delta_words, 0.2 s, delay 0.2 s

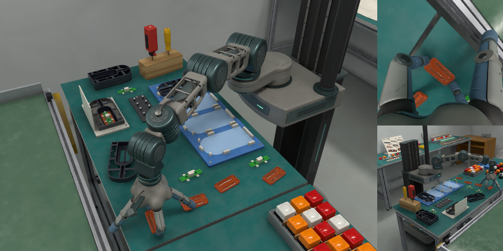R -104 857 663, 0 100 0, -36 0 93, 74, tips 0 -46 157, 116 0 145, 0 47 157, -114 0 146. Base. Camera 1675, -1 62 78, 100 1 0

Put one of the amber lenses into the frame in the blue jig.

R right 2 up 37 away 14 ccw 2 close 15t500502499i500500500m500496499r500500500 B500500500
